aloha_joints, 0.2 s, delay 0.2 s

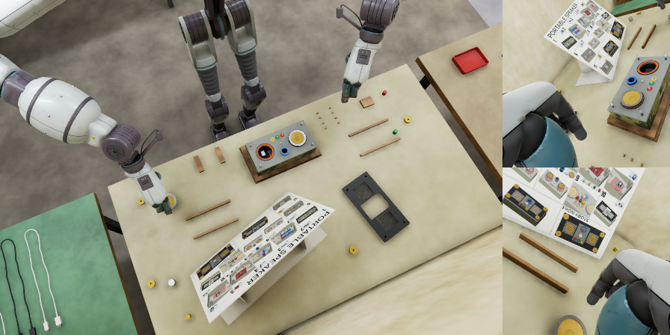R joints 29 83 -53 123 30 -44 64, 502 -422 75, 3 0 -100, 100 -1 3, 46, tips 21 12 153, 21 103 154, 8 54 93. L joints 22 72 -28 138 57 -60 20, 446 243 194, 0 0 -100, -81 59 0, 38, tips 22 -18 153, 22 -98 155, 9 -54 93. Torso joints 568. Base. Camera 861 -262 1185, -29 12 -95, 41 91 -1
[0.386, 1.263, -0.490, 2.407, 1.002, -1.044, 0.357, 0.32, 0.022, -0.018, 0.153, 0.022, -0.098, 0.155, 0.009, -0.054, 0.093, 0.498, 1.457, -0.917, 2.142, 0.523, -0.770, 1.111, 0.39, 0.021, 0.012, 0.153, 0.021, 0.103, 0.154, 0.008, 0.054, 0.093, 0.568, 0.000, 0.000, 0.000]

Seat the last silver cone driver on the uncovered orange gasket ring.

[0.386, 1.263, -0.490, 2.408, 1.002, -1.044, 0.358, 0.32, 0.022, -0.018, 0.153, 0.022, -0.097, 0.155, 0.009, -0.054, 0.093, 0.468, 1.401, -0.931, 2.084, 0.461, -0.748, 1.122, 0.39, 0.021, 0.013, 0.153, 0.021, 0.103, 0.154, 0.008, 0.055, 0.093, 0.568, 0.000, 0.000, 0.000]
